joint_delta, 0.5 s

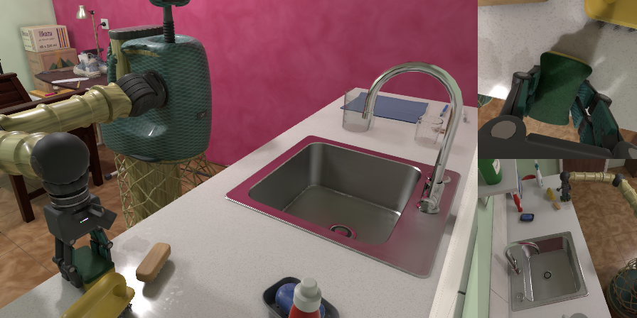R joints 144 89 49 90 90 103 0, 580 -793 934, 1 0 -100, 0 -100 0, 53. Torso joints 503. Camera 1120 -1050 1429, -52 73 -45, 81 58 1

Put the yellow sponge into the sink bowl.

R502495498615530500621498
